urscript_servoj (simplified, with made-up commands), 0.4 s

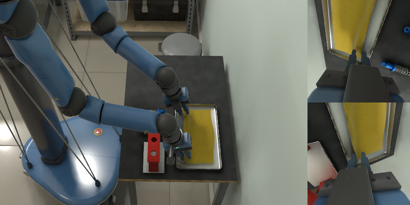R joints 3 9 79 4 -68 -101, 564 -229 38, 34 4 -94, 93 11 34, 18. L joints -34 18 67 -14 -69 -46, 539 -30 38, 34 4 -94, -93 -12 -34, 18. Torso joints 766. Base. Camera 539 -929 1335, -8 58 -81, 99 13 0
right: servoj([0.0552, 0.1507, 1.3822, 0.0661, -1.1860, -1.7605])
right: rq_move(208)
left: servoj([-0.5866, 0.3130, 1.1609, -0.2391, -1.2111, -0.8069])
left: rq_move(205)
set_torso([0.766])
set_base([0.000, 0.000, 0.0000])

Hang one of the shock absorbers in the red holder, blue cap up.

right: servoj([0.0011, 0.1417, 1.5014, -0.0203, -1.3570, -1.4863])
left: servoj([-0.5513, 0.2264, 1.3951, -0.2188, -1.3485, -0.8788])
set_base([0.000, 0.000, -0.0003])
